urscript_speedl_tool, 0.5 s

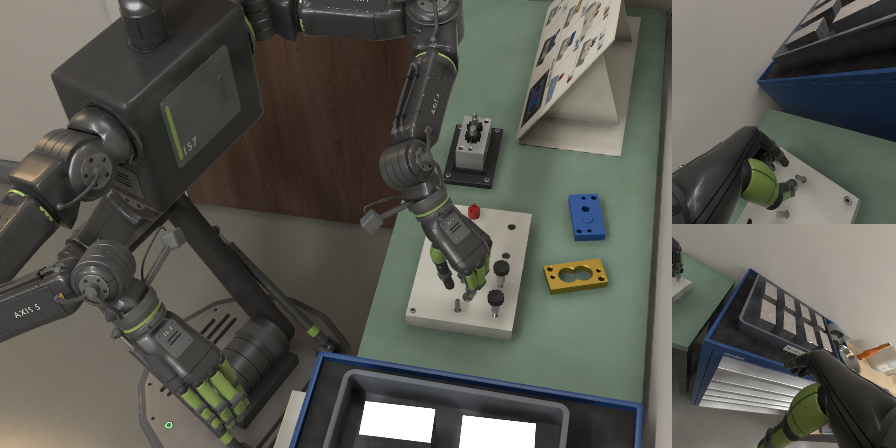R -279 1099 705, 0 100 0, 82 0 -57, 96, tips 15 -12 123, 21 106 124, 4 106 125, -13 107 122, -28 104 102. L 74 1219 938, 2 100 -1, -70 3 71, 10, tips 15 -29 124, 15 -64 126, 7 -44 74, -10 -41 66, -21 -39 60. Base. Camera 1302, -7 74 66, 100 10 0

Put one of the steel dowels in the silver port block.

speedl(in_tool([-0.001, 0.000, 0.000, 0.00, 0.00, 0.00]), a=5) # right
rq_move(0) # right
set_thumb([0.000, 0.000, 0.000]) # right
set_index([0.000, 0.000, 0.000]) # right
set_middle([0.000, 0.000, 0.000]) # right
set_ring([0.000, 0.000, 0.000]) # right
set_little([0.000, 0.000, 0.000]) # right
speedl(in_tool([0.002, 0.002, 0.046, 0.00, 0.01, -0.01]), a=5) # left
rq_move(246) # left
set_thumb([0.001, -0.011, -0.003]) # left
set_index([0.001, 0.010, -0.002]) # left
set_middle([0.000, 0.000, 0.000]) # left
set_ring([0.000, 0.000, 0.000]) # left
set_little([0.000, -0.001, -0.002]) # left
set_base([0.000, 0.000, 0.000])
